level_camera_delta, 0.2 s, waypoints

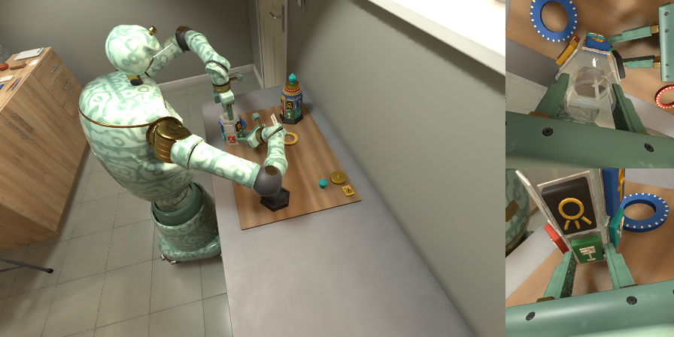R -128 736 777, -74 47 49, 55 0 83, 38. L -173 619 807, -1 100 1, 43 1 -90, 52. Base. Camera 787, -8 78 62, 99 11 0

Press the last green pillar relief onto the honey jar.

R522499485498501501501 L501505499500501500490 B500500500
